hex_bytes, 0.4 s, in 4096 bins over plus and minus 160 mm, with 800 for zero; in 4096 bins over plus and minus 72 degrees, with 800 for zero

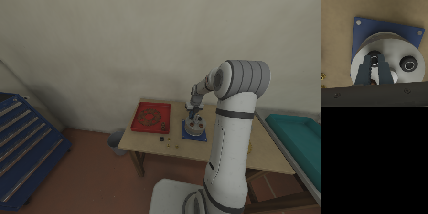R 230 580 544, 0 100 0, 99 0 10, 11. Base. Head 10 42. Camera 702, 0 67 74, 100 0 0

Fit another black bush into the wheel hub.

7F37FF7B98008008009CD800800800800800
